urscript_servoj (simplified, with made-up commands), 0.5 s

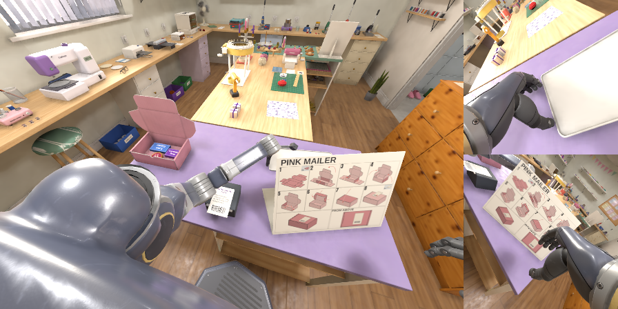R joints 102 74 -76 107 111 -74 -47, 377 -341 1011, 12 13 -98, 65 73 18, 60, tips 15 9 125, 21 84 126, 4 84 125, -13 85 121, -28 87 109. L joints 16 42 -45 66 -1 -71 58, 647 170 818, 7 -6 -100, -88 -47 -3, 79, tips 15 0 124, 22 -94 126, 4 -94 125, -12 -94 122, -28 -95 107. Torso joints 570. Base. Head 32 48. Camera 100 41 1430, 56 36 -74, 53 -85 0
right: servoj([1.7771, 1.2844, -1.3288, 1.8698, 1.9436, -1.2896, -0.8126])
right: rq_move(96)
right: set_thumb([0.015, 0.009, 0.125])
right: set_index([0.021, 0.084, 0.126])
right: set_middle([0.004, 0.084, 0.125])
right: set_ring([-0.013, 0.085, 0.121])
right: set_little([-0.028, 0.087, 0.109])
left: servoj([0.2748, 0.7403, -0.7833, 1.1587, -0.0088, -1.2462, 1.0045])
left: rq_move(44)
left: set_thumb([0.015, 0.000, 0.124])
left: set_index([0.022, -0.094, 0.126])
left: set_middle([0.004, -0.094, 0.125])
left: set_ring([-0.012, -0.094, 0.122])
left: set_little([-0.028, -0.095, 0.107])
set_torso([0.570])
set_base([0.000, 0.000, 0.0000])
set_head([0.5612, 0.8388])

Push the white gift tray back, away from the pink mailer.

right: set_little([-0.028, 0.086, 0.109])
left: servoj([0.1633, 0.8296, -0.7523, 0.9947, 0.0473, -1.1559, 1.0192])
left: set_thumb([0.016, 0.001, 0.124])
left: set_index([0.021, -0.095, 0.126])
set_head([0.5594, 0.8392])
